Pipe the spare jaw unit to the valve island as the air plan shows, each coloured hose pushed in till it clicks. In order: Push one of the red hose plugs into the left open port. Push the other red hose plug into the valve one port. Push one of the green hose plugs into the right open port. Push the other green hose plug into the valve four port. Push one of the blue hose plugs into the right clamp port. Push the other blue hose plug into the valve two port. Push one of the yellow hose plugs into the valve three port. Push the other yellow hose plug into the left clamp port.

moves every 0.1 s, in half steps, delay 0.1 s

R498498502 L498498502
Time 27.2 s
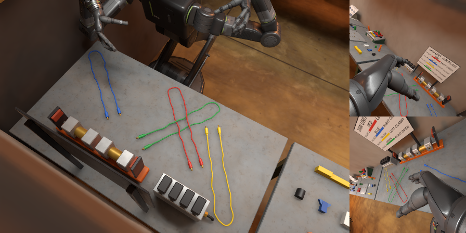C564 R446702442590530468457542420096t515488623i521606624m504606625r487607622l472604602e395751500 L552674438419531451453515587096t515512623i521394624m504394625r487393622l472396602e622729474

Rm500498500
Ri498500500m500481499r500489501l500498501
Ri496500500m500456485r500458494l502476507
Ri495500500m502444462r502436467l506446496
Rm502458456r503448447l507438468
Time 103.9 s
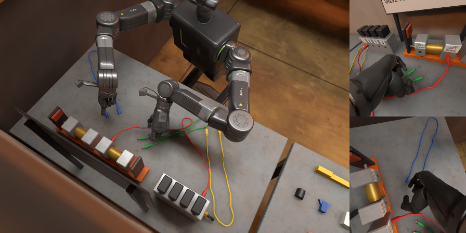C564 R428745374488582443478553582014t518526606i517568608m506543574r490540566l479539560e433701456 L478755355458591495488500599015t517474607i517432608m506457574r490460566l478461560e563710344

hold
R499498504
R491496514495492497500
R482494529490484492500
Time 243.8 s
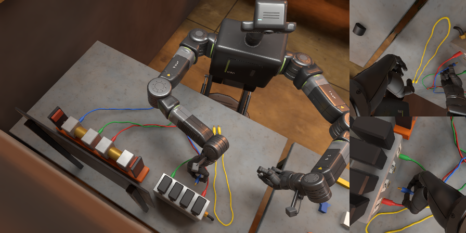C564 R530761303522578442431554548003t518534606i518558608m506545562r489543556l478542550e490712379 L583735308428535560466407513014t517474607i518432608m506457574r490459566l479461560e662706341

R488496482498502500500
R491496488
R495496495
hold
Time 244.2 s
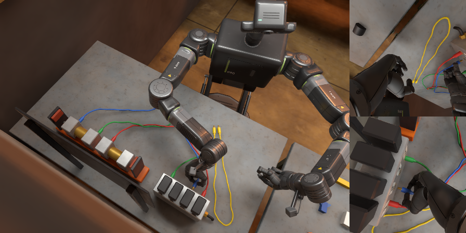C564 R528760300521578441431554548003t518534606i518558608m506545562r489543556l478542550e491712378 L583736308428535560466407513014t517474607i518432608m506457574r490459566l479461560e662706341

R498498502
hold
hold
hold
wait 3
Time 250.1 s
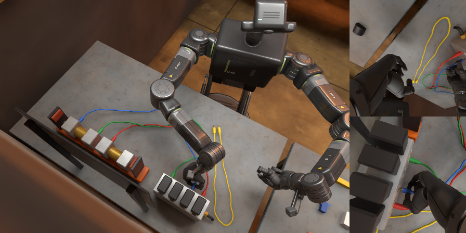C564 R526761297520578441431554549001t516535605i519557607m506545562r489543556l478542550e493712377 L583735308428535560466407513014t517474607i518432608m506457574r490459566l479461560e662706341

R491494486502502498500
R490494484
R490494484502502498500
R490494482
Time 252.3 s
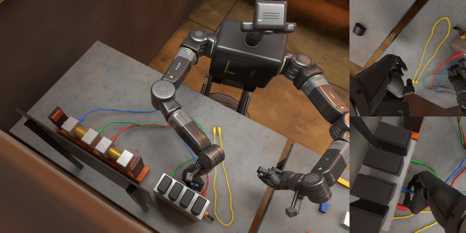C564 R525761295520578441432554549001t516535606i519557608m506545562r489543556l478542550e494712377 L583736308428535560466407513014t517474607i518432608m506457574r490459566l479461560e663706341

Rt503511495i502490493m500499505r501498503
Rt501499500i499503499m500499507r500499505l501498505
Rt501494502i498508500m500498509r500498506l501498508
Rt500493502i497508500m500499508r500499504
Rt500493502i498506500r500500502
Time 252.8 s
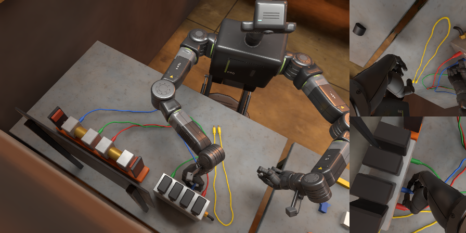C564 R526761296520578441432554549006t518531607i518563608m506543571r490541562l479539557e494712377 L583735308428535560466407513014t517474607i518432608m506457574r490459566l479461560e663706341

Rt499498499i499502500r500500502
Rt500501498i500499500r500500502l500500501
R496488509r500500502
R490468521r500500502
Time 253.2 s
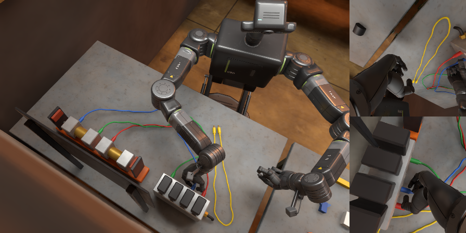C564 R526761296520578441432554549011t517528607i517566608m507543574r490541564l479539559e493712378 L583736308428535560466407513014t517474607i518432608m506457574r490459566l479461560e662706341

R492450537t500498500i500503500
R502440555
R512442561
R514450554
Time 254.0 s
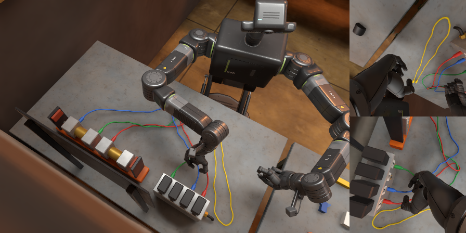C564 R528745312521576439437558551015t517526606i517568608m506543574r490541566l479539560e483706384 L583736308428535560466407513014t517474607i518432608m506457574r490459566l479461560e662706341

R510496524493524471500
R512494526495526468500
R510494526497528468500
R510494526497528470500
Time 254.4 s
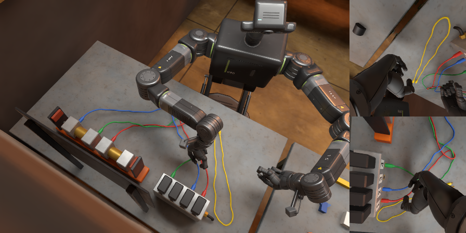C564 R531744316525569432460572557015t517526606i517568608m506543574r490541566l479539560e478709388 L583735308428535560466407513014t517474607i518432608m506457574r490459566l479461560e662706341

R512496526499528469500
R512496526502530471500
R512496526504530470500
R512494524504530472500
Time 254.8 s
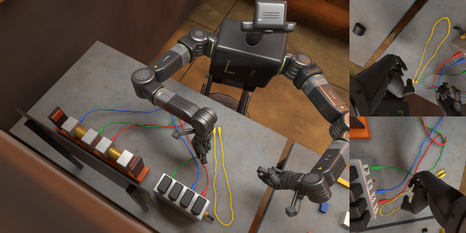C564 R533743321523563426489577563015t517526606i517568608m506543574r490541566l479539560e474713391 L583735308428535560466407513014t517474607i518432608m506457574r490459566l479461560e662706341

R512496524506528472500
R512496524508530473500
R512496524511530475500
R514496524513530475500
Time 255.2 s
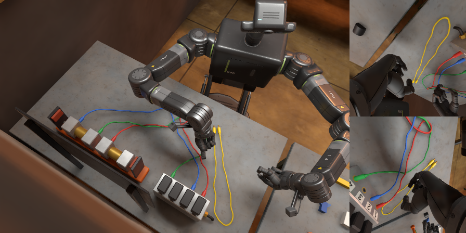C564 R535743325519563425517573566015t517526606i517568608m506543574r490541566l479539560e471715394 L583735308428535560466407513014t517474607i518432608m506457574r490459566l479461560e662706341

R512498524513530477500
R512498524516530478500
R514498524517530478500e494502508
R513498522518530480500
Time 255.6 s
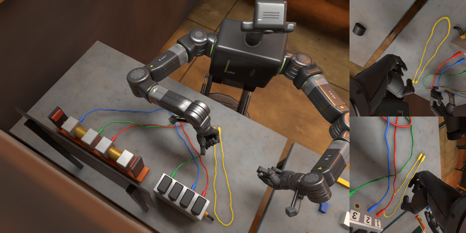C564 R538743330514568428543561566015t517526606i517568608m506543574r490541566l479539560e470717395 L583735308428535560466407513014t517474607i518432608m506457574r490459566l479461560e662706341

R513498522518530481500
R513500522521530483500
R511500522523530483500 L500498502
R511500522525530484500
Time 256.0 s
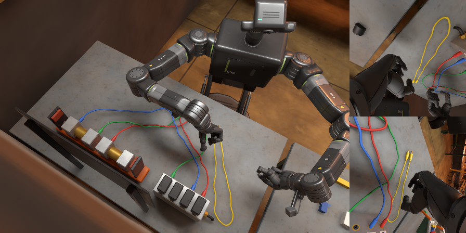C564 R540743334508576435564545562015t517526606i517568608m506543574r490541566l479539560e469718396 L583736308428535560466407513014t517474607i518432608m506457574r490459566l479461560e662706341

R511502520526528486500
R513502520526528488500
R513502520528528487500
R513502520528528489500
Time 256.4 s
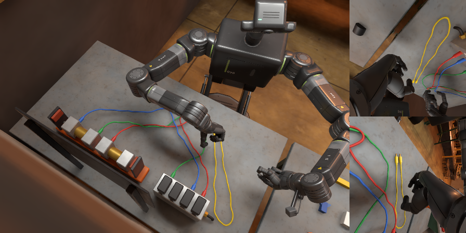C564 R542745338504586449580528554015t517526606i517568608m506543574r490541566l479539560e469719396 L583736308428535560466407513014t517474607i518432608m506457574r490459566l479461560e662706341

R513504520529526491500
R513506520529526493500
R510506518532526495500
R510506518534524494500
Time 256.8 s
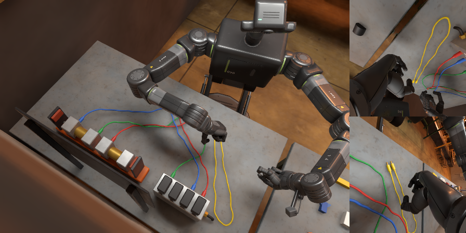C564 R545746343502595468590512541015t517526606i517568608m506543574r490541566l479539560e470719395 L583736308428535560466407513014t517474607i518432608m506457574r490459566l479461560e662706341

R512508518532524497500
R512508518532524497500
R512508518534524498500
R510510518535522500500
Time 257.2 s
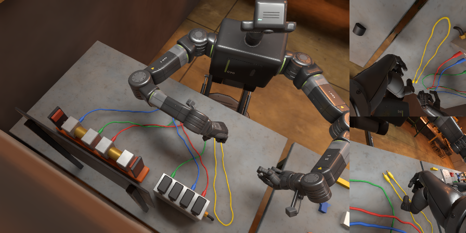C564 R547748347501600491596502527015t517526606i517568608m506543574r490541566l479539560e472720393 L583736308428535560466407513014t517474607i518432608m506457574r490459566l479461560e662706341

R510510518535522500500
R510510518535520500500
R510512518535520502500
R510512518536520504500
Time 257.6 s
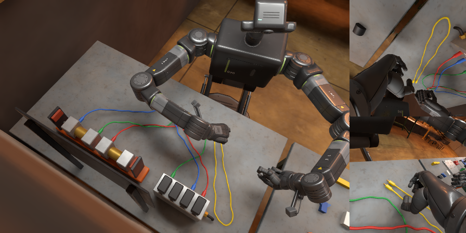C564 R549751351501599516599497512015t517526606i517568608m506543574r490541566l479539560e474721391 L583736308428535560466407513014t517474607i518432608m506457574r490459566l479461560e662706341

R510518518534518505500
R509532523532516505500
R508546525523512503500
R503554524513508501500
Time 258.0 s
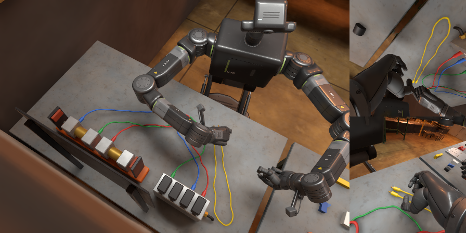C564 R552756356501592539600500499015t517526606i517568608m506543574r490541566l479539560e475724390 L583736308428535560466407513014t517474607i518432608m506457574r490459566l479461560e662706341

R500544518
hold
R501504504
hold
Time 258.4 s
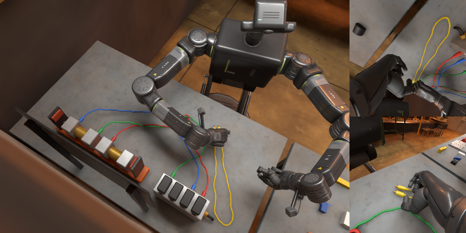C564 R552763359502591542600500497015t517526606i517568608m506543574r490541566l479539560e474728392 L583735308428535560466407513014t517474607i518432608m506457574r490459566l479461560e662706341

hold
R513508511500496500500
R528516522500490500500
R537524528500488500500
R537524528500488500500
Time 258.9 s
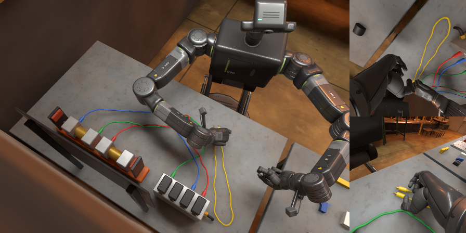C564 R556766361500591542600500501015t517526606i517568608m506543574r490541566l479539560e476729390 L583736308428535560466407513014t517474607i518432608m506457574r490459566l479461560e662706341

R530524522500492500500
R520520516500494500500
R508518508
R505516505
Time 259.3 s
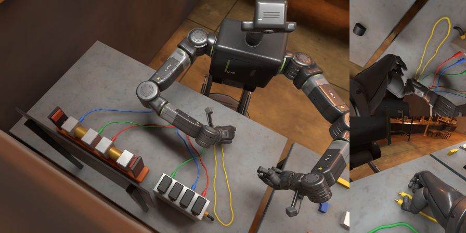C564 R561771365497591542600500507015t517526606i517568608m506543574r490541566l479539560e479732388 L583736308428535560466407513014t517474607i518432608m506457574r490459566l479461560e662706341

R511510504500500500500
R517508504
R522508505t498500501
R524506507
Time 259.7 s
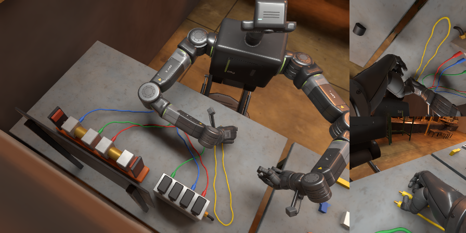C564 R564771365496591542600501507015t519526606i517568608m506543574r490541566l479539560e481732387 L583736308428535560466407513014t517474607i518432608m506457574r490459566l479461560e662706341

R524506507
R522504505t498500500
R511492502t498500500
R498476498t500500499
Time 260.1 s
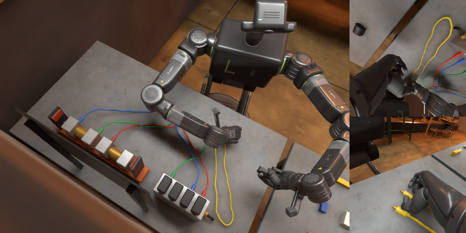C564 R569772366496591542600501507015t517526607i517568608m506543574r490541566l479539560e483732385 L583736308428535560466407513014t517474607i518432608m506457574r490459566l479461560e662706341

R491466488t501500500
R490464476t501500500
R493466469
R493472471
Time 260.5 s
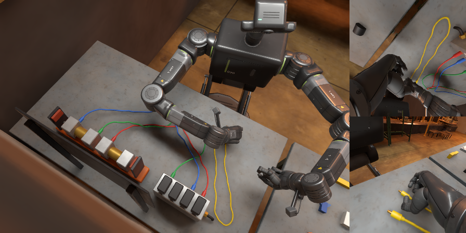C564 R567766362497591542600500507015t517526607i517568608m506543574r490541566l479539560e484729384 L583735308428535560466407513014t517474607i518432608m506457574r490459566l479461560e662706341

R496482482
R499490494
hold
hold
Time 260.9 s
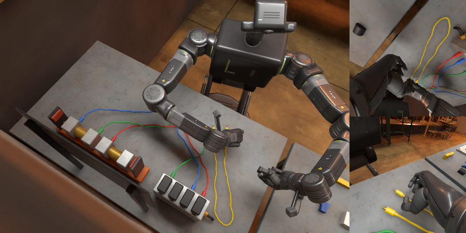C564 R567763358497591542600500507015t517526607i517568608m506543574r490541566l479539560e485727383 L583736308428535560466407513014t517474607i518432608m506457574r490459566l479461560e662706341

hold
R497504507500510500500
R496510511500520500500
R494518518500528500500
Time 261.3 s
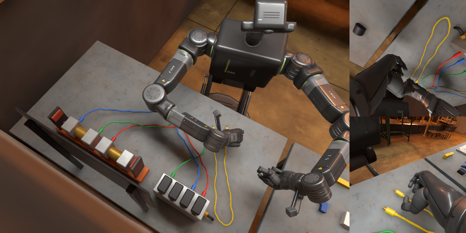C564 R567764359499591542600500502015t517526607i517568608m506543574r490541566l479539560e483728384 L583736308428535560466407513014t517474607i518432608m506457574r490459566l479461560e662706341

R494522520500530500500
R497532521500522500500
R500538516
R501538512500504500500
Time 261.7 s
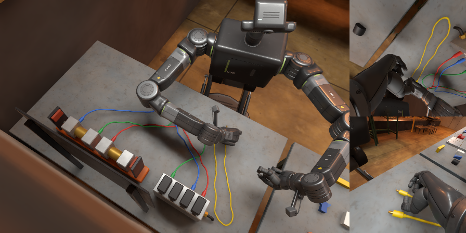C564 R566769362506591542599500485015t517526607i517568608m506543574r490541566l479539560e477731389 L583735308428535560466407513014t517474607i518432608m506457574r490459566l479461560e662706341

R501530506
R498516502
R498506502
Rt500505500i500495500
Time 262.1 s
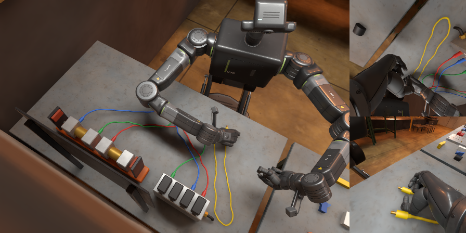C564 R567774363506591542599500484015t518526606i518568608m506543574r490541566l479539560e477733390 L583735308428535560466407513014t517474607i518432608m506457574r490459566l479461560e662706341

hold
hold
Ri500496500
Ri500496501
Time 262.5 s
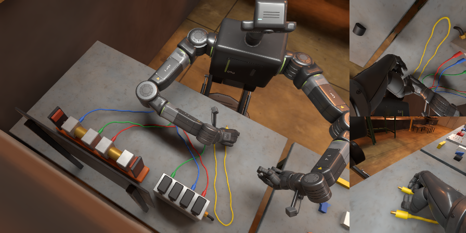C564 R567774363506591542599500484009t518530606i518564607m507543574r490541566l479539560e477733390 L583736308428535560466407513014t517474607i518432608m506457574r490459566l479461560e662706341

Rt499502501i500496501
Rt499503501i500496501
Rt499504500i500496500
Ri500498500
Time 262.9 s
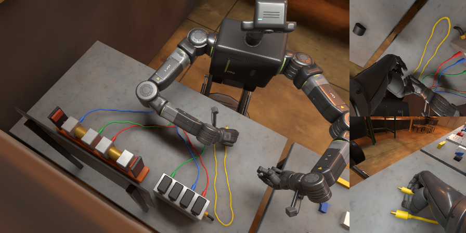C564 R567774363507591542599500484005t518531607i518559608m507543574r490541566l479539560e477733390 L583736308428535560466407513014t517474607i518432608m506457574r490459566l479461560e662706341

Rt500504498i501496498
Rt501513493i503488493m500500497r500500498l500500498
Rt502521488i504480487r500500497l501500497
R498496502t502522487i503480486m500500497
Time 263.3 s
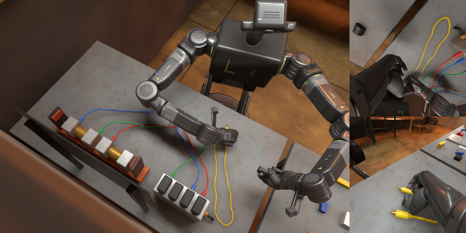C564 R567774363506591542599500484002t519534605i521558607m507543573r490541565l478539559e477733390 L583736308428535560466407513014t517474607i518432608m506457574r490459566l479461560e662706341

R500480502t502523486i502479485m500500497r500500497l501501497
R500462502m500500497r500500497
R501452504t502519489i503482489m500500497l500500498
R498438502t502515492i502485492m500500497r500500497l500500498
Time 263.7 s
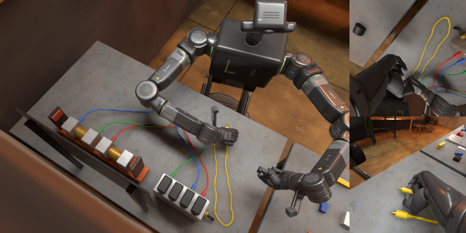C564 R567770363506590542599501484001t517535605i519557607m507543569r490541561l479540555e477730390 L583736308428535560466407513014t517474607i518432608m506457574r490459566l479461560e662706341

R500422502t502510495i502489495m500500497l500500498
R500416502t502510495m500500497r500501497l500501498
R500424502m500500497r500501497l500501498
R498446502
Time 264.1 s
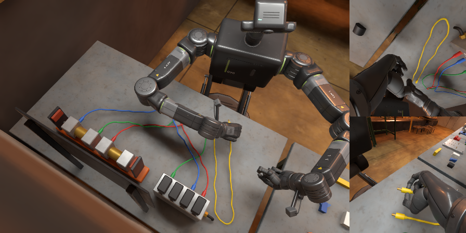C564 R567755363506591542599501484001t517534606i521558608m507543565r490541558l479541553e477722388 L583735308428535560466407513014t517474607i518432608m506457574r490459566l479461560e662706341

R498474502
R498492502m500501499r500501499l500501499
hold
hold
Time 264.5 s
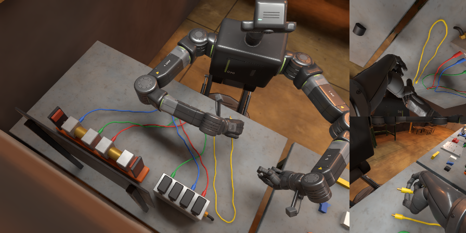C564 R567750363506590542599501484002t517534606i521558608m507544563r490542556l478542551e477720388 L583735308428535560466407513014t517474607i518432608m506457574r490459566l479461560e662706341

hold
hold
hold
R500500502
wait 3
R500500498491494498500
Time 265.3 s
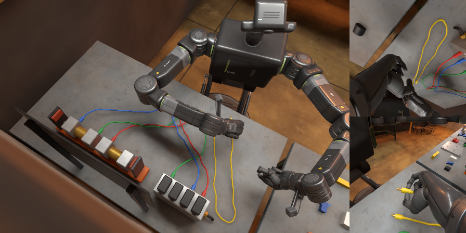C564 R567750363506590542599501484002t517534606i521558608m507544563r490542556l478542551e477720388 L583735308428535560466407513014t517474607i518432608m506457574r490459566l479461560e662706341

R498502492483486498500
R497504486475480498500
R496504482470478496500
R498506480469476497500t503511494m500501500r499501500
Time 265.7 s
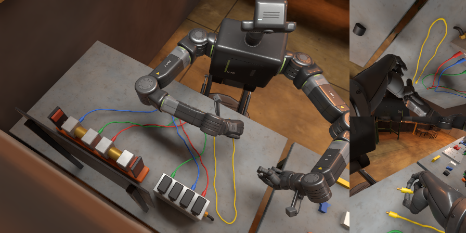C564 R566751359504596528600497497002t517534606i521558608m507544563r490542556l478542551e478721387 L583736308428535560466407513014t517474607i518432608m506457574r490459566l479461560e662706341

R497506478469474497500
R495506479469474499500
R493506479467474499500
R494506481467474501500
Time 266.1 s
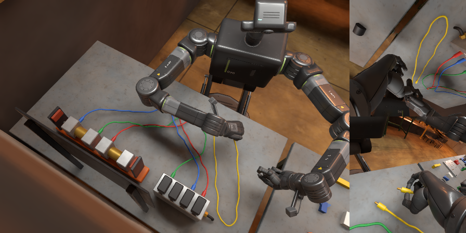C564 R565753354502600507599497515002t518534606i521558608m507545563r490543556l478542551e479721387 L583736308428535560466407513014t517474607i518432608m506457574r490459566l479461560e662706341

R494506481470474503500
R492506481470472503500
R491506479470472505500
R492506481473472506500
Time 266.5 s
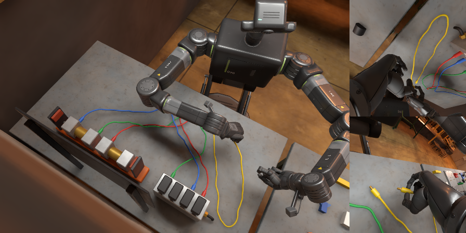C564 R564755349500599486594505534002t518534606i521558608m507545563r490543556l478542551e480721386 L583736308428535560466407513014t517474607i518432608m506457574r490459566l479461560e662706341

R490504482473470508500
R488504482473470508500
R488504482475470508500
R488506482476470510500t503510495i500488493
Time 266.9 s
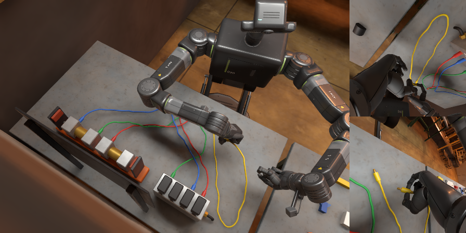C564 R562756344500595468584517551002t518534606i521558608m507545563r490543556l478542551e481721385 L583736308428535560466407513014t517474607i518432608m506457574r490459566l479461560e662706341

R488506482478470511500
R486504483478468513500
R484502483479468515500t503511495i495488492
R484502483481468515500
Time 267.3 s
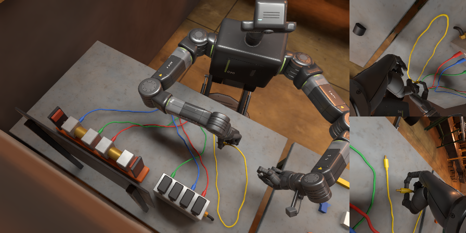C564 R559757339500589454569533564002t519534606i525557608m507545563r490543556l478542551e482720384 L583736308428535560466407513014t517474607i518432608m506457574r490459566l479461560e662706341

R482504484483468516500
R482502484485468516500i501490494
R480502486486468518500
R480502486486468520500
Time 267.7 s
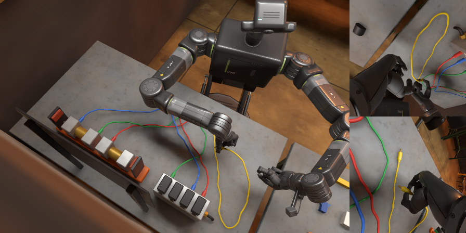C564 R556758335503583444548548574003t521534606i518557607m507545563r490543556l478542551e483718383 L583736308428535560466407513014t517474607i518432608m506457574r490459566l479461560e662706341

R480502486488466519500
R478500486490466521500
R478498486493468522500
R478498486493468522500
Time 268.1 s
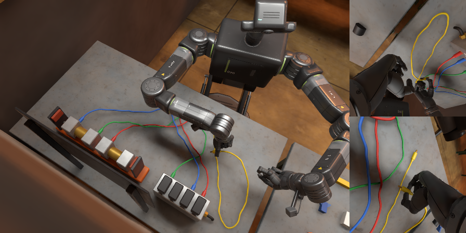C564 R551758331505579439522558578003t521534606i518557607m507545563r490543556l478542551e485715382 L583736308428535560466407513014t517474607i518432608m506457574r490459566l479461560e662706341

R477498487495468522500
R475496487497468523500t500511494
R475496489499468525500
R475496489499468525500
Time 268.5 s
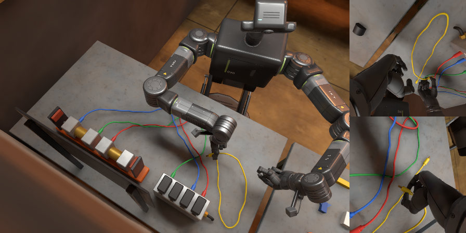C564 R547758328506579439494561579003t521534606i518557607m507545563r490543556l478542551e487712381 L583736308428535560466407513014t517474607i518432608m506457574r490459566l479461560e662706341

R475496489501470524500
R473494490504470526500
R473492492506470527500
R473490492506470527500t499511494e518460496
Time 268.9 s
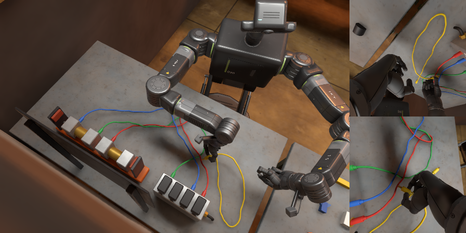C564 R542758326505581442466556576003t520534606i518557607m507545563r490543556l478542551e490708380 L583736308428535560466407513014t517474607i518432608m506457574r490459566l479461560e662706341

R473492492508472527500e520442499
R471488490510474526500e526442498
R472488492513474528500e530450497
R472486492514474527500e532456497
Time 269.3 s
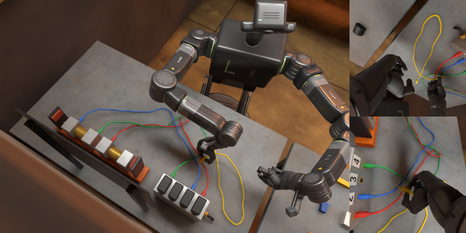C564 R536756324499586449442542570003t519534606i518557607m507545563r490543556l478542551e495697379 L583735308428535560466407513014t517474607i518432608m506457574r490459566l479461560e662706341

R472486494514476527500e528466498
R470484495516478527500
R470484495519478529500e531478493
R471486490521480528500e538474495
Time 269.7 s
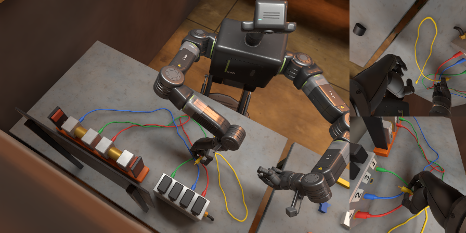C564 R530754322490591459425520562003t519534606i518557607m507545563r490543556l478542551e500691379 L583736308428535560466407513014t517474607i518432608m506457574r490459566l479461560e662706341

R470494486518482525500e539482491
R470520478512488518500e526508486
R470540468507494511500
R471540463
